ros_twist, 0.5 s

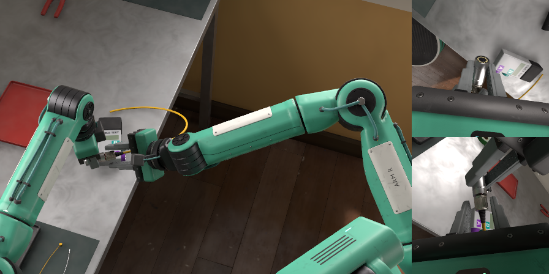R 618 263 131, 53 69 -49, 70 -3 72, 32. L 622 310 136, 0 -10 -99, 100 -3 1, 22. Camera -179 367 1345, 53 -22 -82, -33 -94 4

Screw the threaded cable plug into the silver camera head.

right_twist: {linear: {x: -0.002, y: 0.001, z: 0.002}, angular: {x: -0.02, y: -0.60, z: -0.01}}
right_gripper: {position: 0.032}
left_twist: {linear: {x: -0.001, y: 0.002, z: 0.000}, angular: {x: 0.00, y: 0.00, z: 0.00}}
left_gripper: {position: 0.000}
